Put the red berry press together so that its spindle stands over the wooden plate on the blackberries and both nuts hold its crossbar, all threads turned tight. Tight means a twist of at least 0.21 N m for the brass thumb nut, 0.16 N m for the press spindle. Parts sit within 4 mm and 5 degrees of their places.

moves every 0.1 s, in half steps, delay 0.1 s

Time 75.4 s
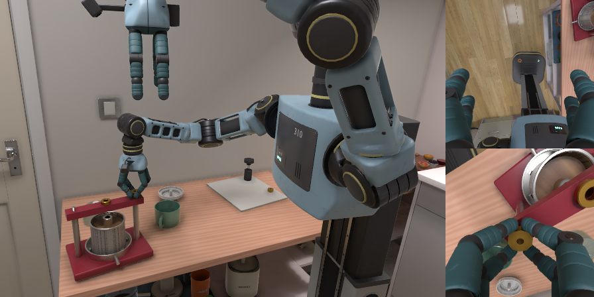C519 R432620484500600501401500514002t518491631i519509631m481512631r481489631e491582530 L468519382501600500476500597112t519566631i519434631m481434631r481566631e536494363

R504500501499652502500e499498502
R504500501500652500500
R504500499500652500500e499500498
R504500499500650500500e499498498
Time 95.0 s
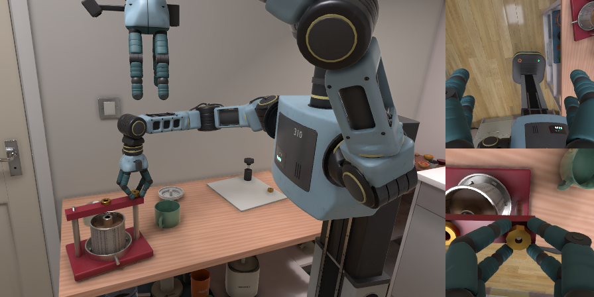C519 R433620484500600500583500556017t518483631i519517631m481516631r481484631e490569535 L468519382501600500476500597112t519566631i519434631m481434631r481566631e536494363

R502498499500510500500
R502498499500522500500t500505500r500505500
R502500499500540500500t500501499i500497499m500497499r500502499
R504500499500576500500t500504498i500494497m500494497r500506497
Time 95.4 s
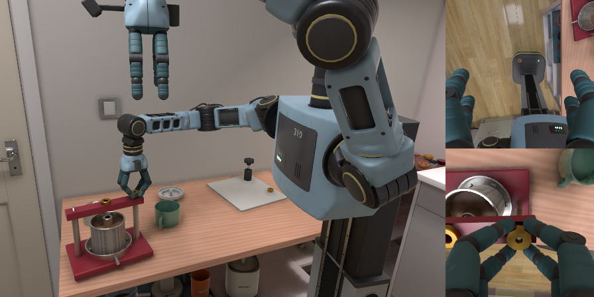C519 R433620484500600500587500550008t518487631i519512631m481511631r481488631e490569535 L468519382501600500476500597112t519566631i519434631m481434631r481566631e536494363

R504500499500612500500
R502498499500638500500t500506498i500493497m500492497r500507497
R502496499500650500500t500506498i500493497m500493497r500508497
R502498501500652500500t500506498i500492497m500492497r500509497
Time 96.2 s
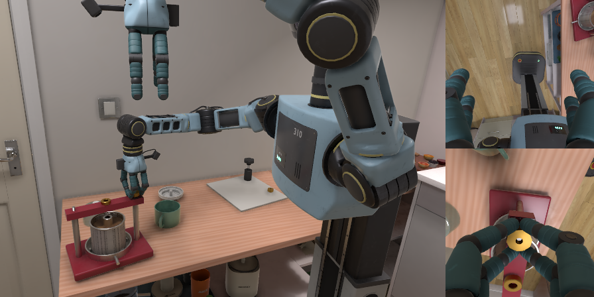C519 R432621484500600500555500416000t519492629i519508630m481507630r481492629e490572535 L468519382501600500476500597112t519566631i519434631m481434631r481566631e537494363

R504498501500652500500r500510496
R504498501500652500500
R504498499499652502500m500491496r500509496
R504498499499652502500e497506495
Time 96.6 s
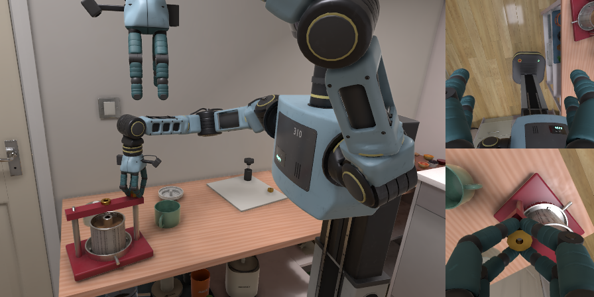C519 R432621484500600500470500405000t519492629i519508630m481507630r481492630e490573534 L468519382501600500476500597112t519566631i519434631m481434631r481566631e537494363

R504498499500652500500t500503499i500492497m500492497r500507497
R504496499500652500500m500493497
R504498499500654500500i500493497
R504498499500654500500i500493497m500493497r500506498
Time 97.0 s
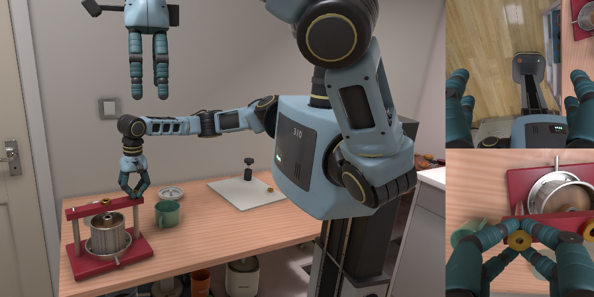C519 R432621484500600500407500462000t519492630i519508630m481508630r481492630e491575534 L468519382501600500476500597112t519566631i519434631m481434631r481566631e537494363

R506498500500652500500t499502499i500494497m500494497r500505498
R504498499500652500500i500494498m500495498
R504498499500652500500i500495498r500504498e502512494
R504498499499652502500m500496498
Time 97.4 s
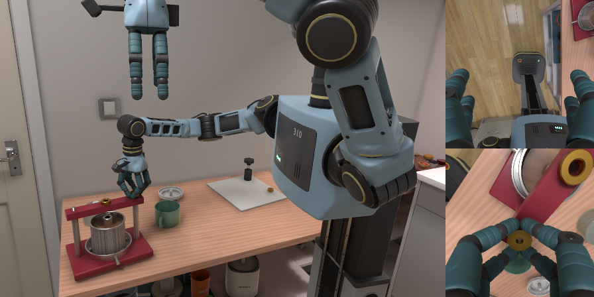C519 R432621484500600500412500548000t519492630i519508630m481508630r481492630e491578533 L468519382501600500476500597112t519566631i519434631m481434631r481566631e537494363

R504498499499652502500
R504498499500652500500m500495498r500505498
R504498499500652500500i500494497r500506498
R504498499500654500500i500493497m500494498
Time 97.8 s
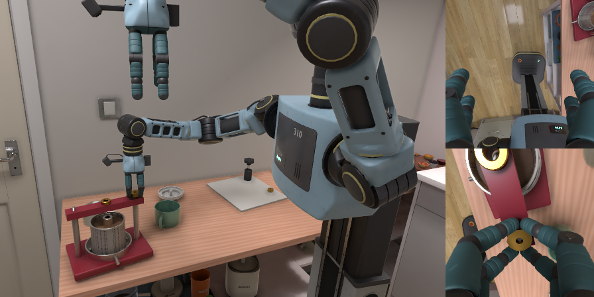C519 R432621484500600500481500598000t519492630i519508630m481508630r481491630e491580532 L468519382501600500476500597112t519566631i519434631m481434631r481566631e537494363

R504498499502646501500t500503499e501516490
R504498499500604500500r500507497
R504498499500556500500
Ri500494498r500506498
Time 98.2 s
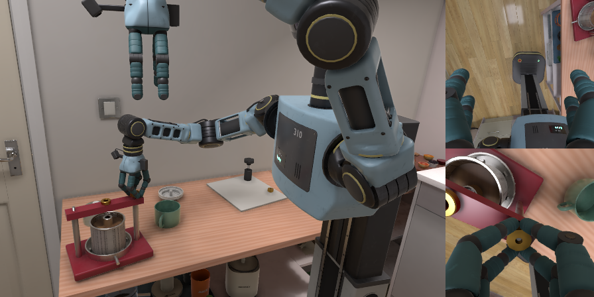C519 R433621485500600500553500585000t519492630i519508630m481507630r481491630e492583530 L468519382501600500476500597112t519566631i519434631m481434631r481566631e536494363

Rt499501500i500497499m500498499r500503499
hold
hold
R502498499502498501500t500501500i500498499m500499499r500503499
R502498499502494501500t500498500i500502500m500503500r500499500
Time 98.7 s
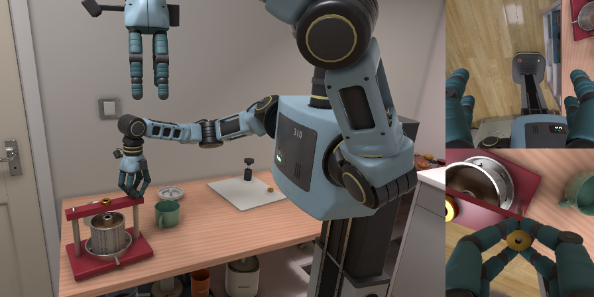C519 R433621485500600500556500583001t519491630i519508630m481507630r481491631e492583530 L468519382501600500476500597112t519566631i519434631m481434631r481566631e536494363

R502498499500484500500t500494501i500507501m500507501r500494501
R504498499500468500500t500493500i500508500m500508501r500493500
R504498499500430500500t499493500i500508500m500508501r500493500
R502498499500392500500t499495500i500506500r500494500
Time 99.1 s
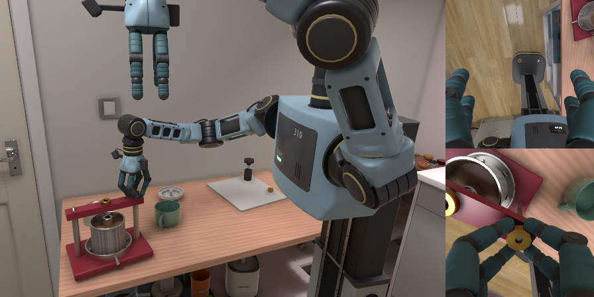C519 R433621485500600500546500589013t519485631i519514631m481514631r481486631e492583530 L468519382501600500476500597112t519566631i519434631m481434631r481566631e536494363

R502498499500364500500t500498500i500502500m500502500r500498500
R502498499500352500500t500500501
R502498499500348500500t500501500r500501500
R502498499500346500500t500501500e496478507
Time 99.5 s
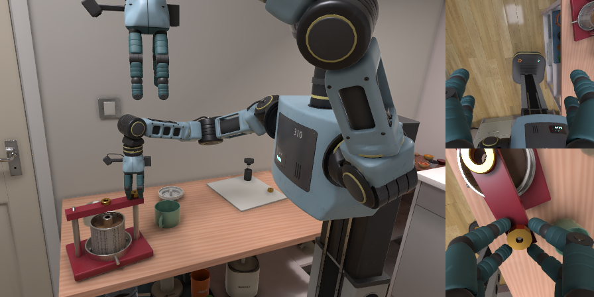C519 R433621484500600500472500596019t519482631i519517631m481517631r481483631e491581531 L468519382501600500476500597112t519566631i519434631m481434631r481566631e536494363

R502498501500346500500
R502498499500348500500
R502498499500348500500
R502498499500348500500
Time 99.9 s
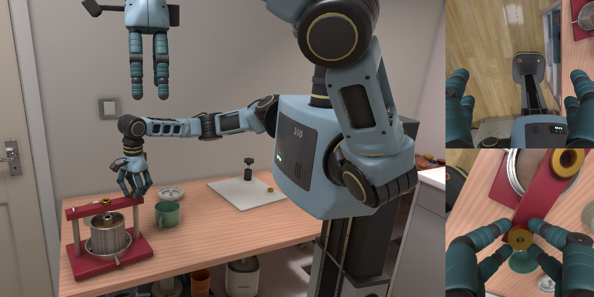C519 R433621484500600501408500539018t519483631i519517631m481517631r481483631e491577533 L468519382501600500476500597112t519566631i519434631m481434631r481566631e537494363

R502498499500346500500
R502498499500346500500
R502498499500346500500
R502498499500348500500
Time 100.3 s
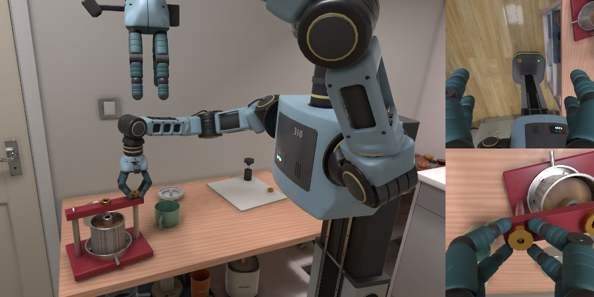C519 R433621484499600500412500453018t519483631i519517631m481517631r481483631e491575534 L468519382501600500476500597112t519566631i519434631m481434631r481566631e537494363

R502498499501348498500
R502498499502348501500e495484503
R502498501502348501500
R504500501500346500500
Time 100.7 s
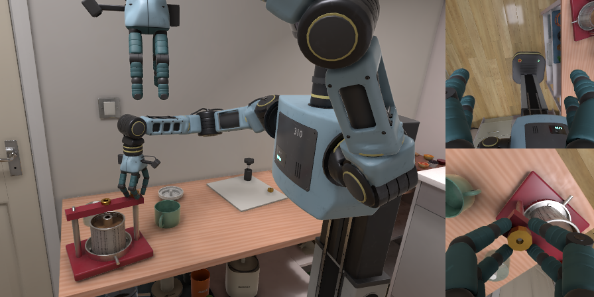C519 R433621484500600500480500402018t519483631i519517631m481517631r481483631e490574534 L468519382501600500476500597112t519566631i519434631m481434631r481566631e537494363

R504498499501346498500
R502498499500346500500
R502498499500348500500
R502498499500348500500
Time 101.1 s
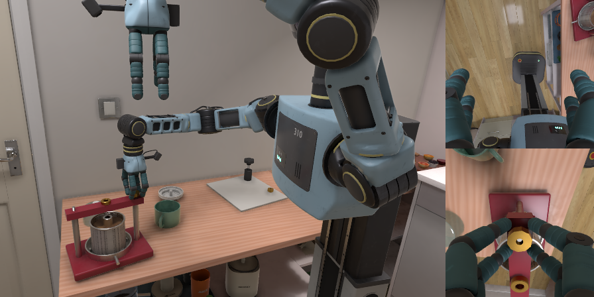C519 R433621485500600500563500423018t519483631i519517631m481517631r481483631e490572535 L468519382501600500476500597112t519566631i519434631m481434631r481566631e536494363

R502498499502348501500
R502498499502348501500
R502498499500346500500
R502498499500354500500e498488501
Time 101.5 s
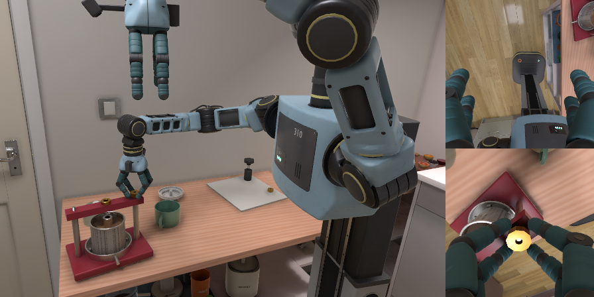C519 R433621484500600501600500500018t519483631i519517631m481517631r481483631e490571535 L468519382501600500476500597112t519566631i519434631m481434631r481566631e536494363

R502498499500396500500
R502498499500444500500
hold
hold
